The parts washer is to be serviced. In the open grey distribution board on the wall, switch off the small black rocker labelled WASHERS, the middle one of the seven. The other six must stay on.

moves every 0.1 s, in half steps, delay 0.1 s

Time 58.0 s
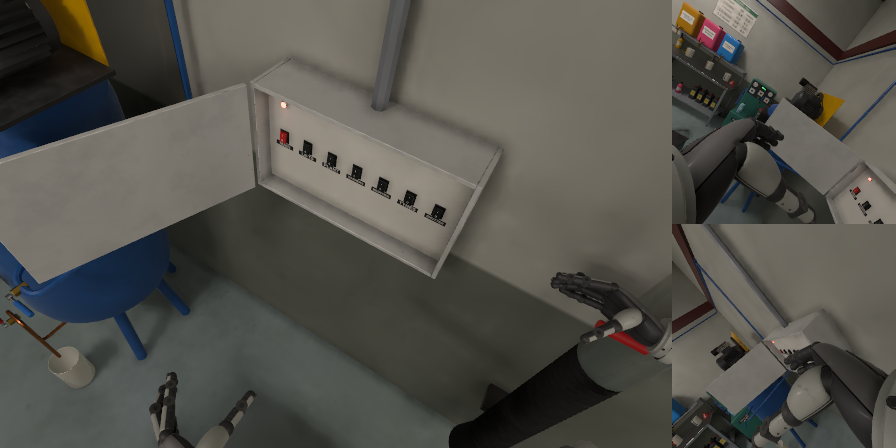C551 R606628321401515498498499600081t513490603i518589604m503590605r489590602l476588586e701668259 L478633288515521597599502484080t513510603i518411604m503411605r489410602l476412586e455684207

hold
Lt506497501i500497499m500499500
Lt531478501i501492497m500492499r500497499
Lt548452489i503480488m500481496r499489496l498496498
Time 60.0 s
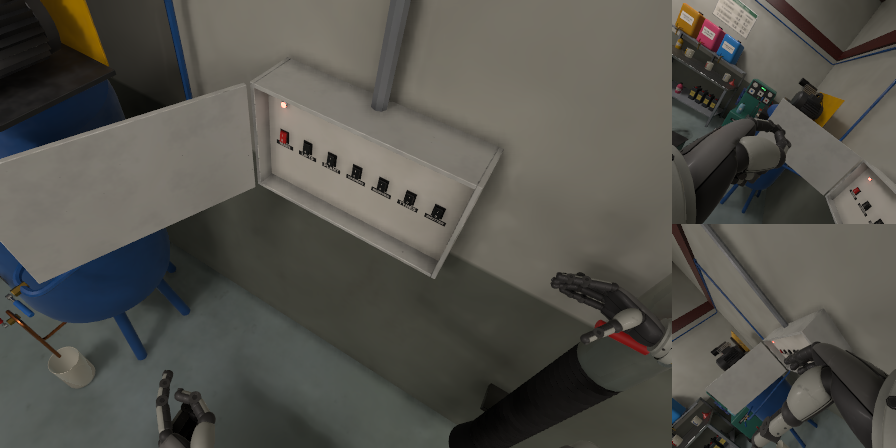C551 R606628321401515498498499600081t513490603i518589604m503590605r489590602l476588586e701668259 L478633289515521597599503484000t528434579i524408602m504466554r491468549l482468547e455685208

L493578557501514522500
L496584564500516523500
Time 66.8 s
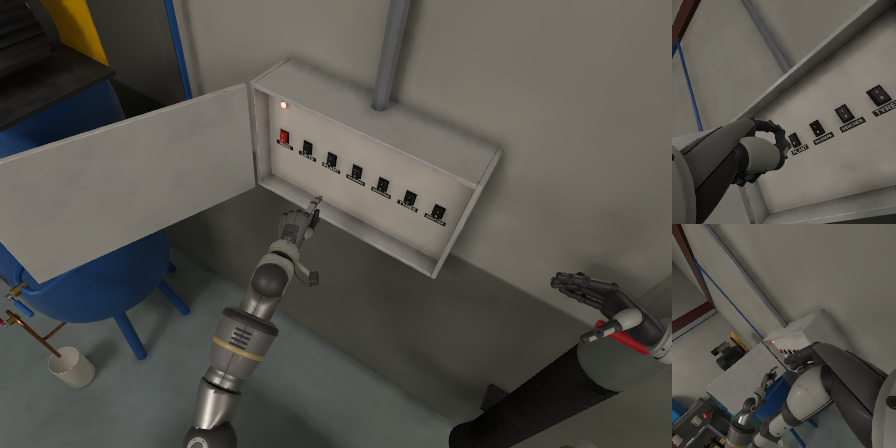C551 R606628321401515498497499600081t513490603i518589604m503590605r489590602l476588586e701668259 L508683400538557572498579438000t528435579i524407602m504466554r491468549l481468546e467708287

hold
hold
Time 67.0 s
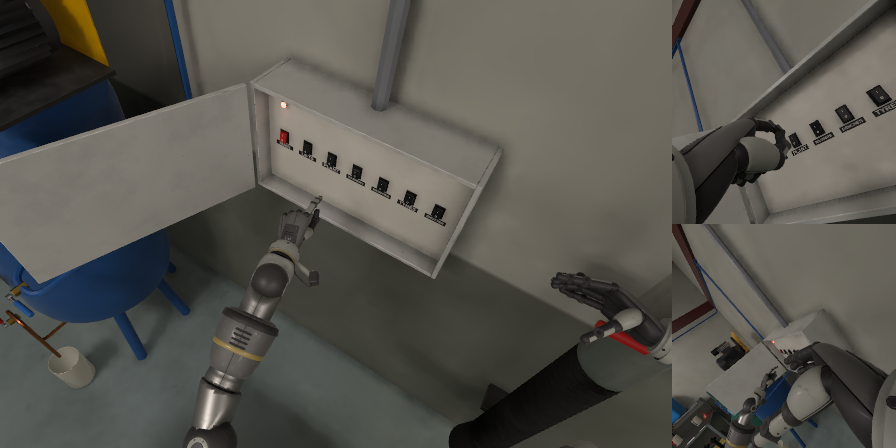C551 R606628321401515498497499600081t513490603i518589604m503590605r489590602l476588586e701668259 L508683400538557572498579439000t528435579i524407602m504466554r491468549l481468546e467708287

hold
hold
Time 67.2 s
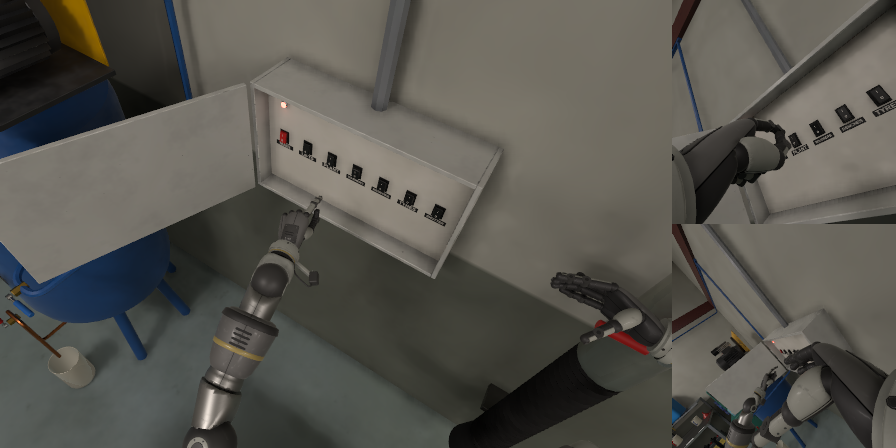C551 R606628321401515498497499600081t513490603i518589604m503590605r489590602l476588586e701668259 L508683400538557572498579438000t528435579i524407602m504466554r491468549l481468546e467708287

hold
hold
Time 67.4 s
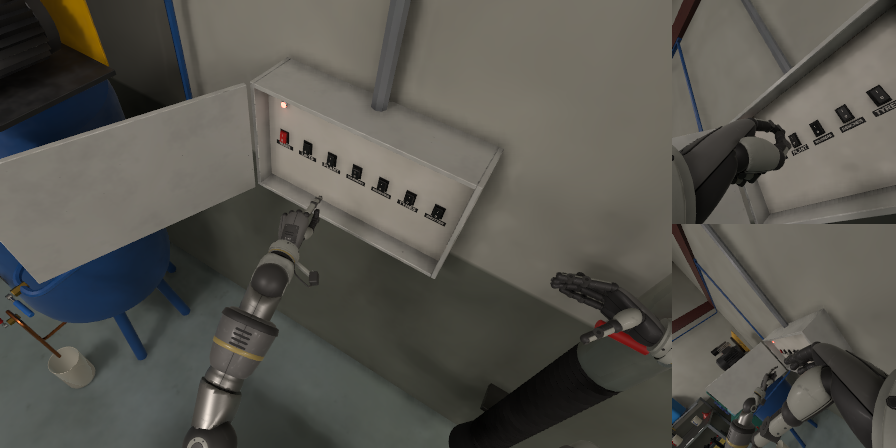C551 R606628321401515498497499600081t513490603i518589604m503590605r489590602l476588586e701668259 L508683400538557572498579438000t528435579i524407602m504466554r491468549l481468546e467708287

done
